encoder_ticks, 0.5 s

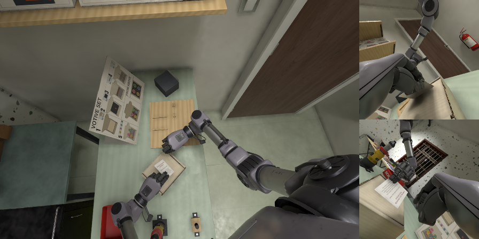R joints 3 6 73 85 -85 -117, 374 -78 139, 19 64 -74, -14 77 63, 0, tips 21 44 81, 20 47 124, 5 43 74, -11 40 67, -27 38 60. L joints -10 -2 73 91 -77 -118, 279 -6 110, 18 -74 -65, -12 64 -76, 0, tips 15 -41 124, 21 -53 125, 5 -53 124, -12 -43 56, -28 -40 51. Torso joints 703. Base. Camera 205 -34 990, 29 -22 -93, -60 -80 0
2084,2116,2876,3010,1081,716,0,21,44,81,20,47,124,5,43,74,-11,40,67,-27,38,60,1938,2031,2876,3084,1177,701,0,15,-41,124,21,-53,125,5,-53,124,-12,-43,56,-28,-40,51,703,0,0,2048

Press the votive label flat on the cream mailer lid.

2084,2116,2876,3010,1081,715,0,21,44,81,20,47,125,5,43,75,-11,40,67,-27,37,60,1969,2048,2792,3111,1169,647,0,17,-48,122,20,-46,122,5,-50,122,-12,-43,56,-27,-39,51,703,0,0,2048
